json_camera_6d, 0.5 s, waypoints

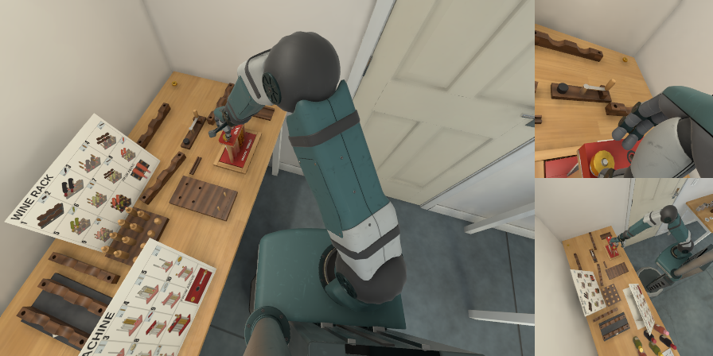R -154 -169 869, -5 47 88, -47 -79 39, 33, tips 15 23 124, 24 71 125, 6 70 125. Base. Head 4 64. Camera 929, 0 -44 -90
{"arm": {"position": [-0.154, -0.169, 0.869], "rotation": [-0.881, 0.395, -0.260, -0.470, -0.790, 0.394], "gripper": 0.033, "thumb": [0.015, 0.023, 0.124], "index": [0.024, 0.071, 0.125], "middle": [0.006, 0.070, 0.125]}, "base": [0.000, 0.000, 0.000], "head": [0.065, 1.110]}

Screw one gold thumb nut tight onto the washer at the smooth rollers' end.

{"arm": {"position": [-0.155, -0.154, 0.896], "rotation": [-0.562, 0.820, -0.107, -0.812, -0.522, 0.261], "gripper": 0.033, "thumb": [0.015, 0.023, 0.124], "index": [0.024, 0.070, 0.125], "middle": [0.006, 0.071, 0.125]}, "base": [0.000, 0.000, 0.000], "head": [0.064, 1.110]}
